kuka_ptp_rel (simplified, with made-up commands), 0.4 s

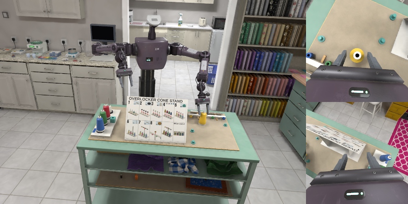R joints 107 64 -90 99 -71 -3 -68, 608 -289 1159, 55 15 -82, 26 -97 0, 61. L joints 86 48 -107 77 -44 -14 -60, 665 319 910, 49 3 -87, 6 -100 0, 65. Torso joints 779. Base. Camera 2098 -441 1808, -86 20 -46, 21 98 4

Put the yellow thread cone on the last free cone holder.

L: PTP_REL {A1 -1.05, A2 -0.52, A3 -0.28, A4 -0.93, A5 1.14, A6 0.01, A7 -0.35}
L: GRIP(40.6)
